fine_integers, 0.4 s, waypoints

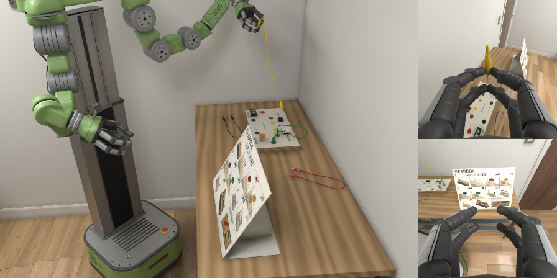R 533 -241 365, 57 63 -53, 74 -67 0, 34, tips 18 -25 147, 18 25 147, -18 25 146, -18 -25 146. L 404 601 529, 83 -29 -47, -33 -94 0, 6, tips 18 11 146, 18 -11 146, -18 -5 146, -18 6 145. Base. Camera 1454 -777 980, -61 60 -51, 72 69 -5
53343,-24091,36513,-22396,-9930,-12377,3393,1827,-2515,14692,1842,2478,14662,-1842,2521,14641,-1842,-2503,14646,40374,60061,52893,25201,-4284,15106,600,1822,1114,14637,1842,-1086,14573,-1842,-521,14560,-1842,572,14545,0,0,0

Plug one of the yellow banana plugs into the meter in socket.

53372,-24059,36505,-22393,-9909,-12365,3406,1826,-2521,14690,1842,2485,14657,-1842,2529,14636,-1842,-2509,14641,41537,58903,52840,25241,-4166,15158,0,1833,40,14174,1742,424,13870,-1842,897,13836,-1842,-854,13827,146,183,216
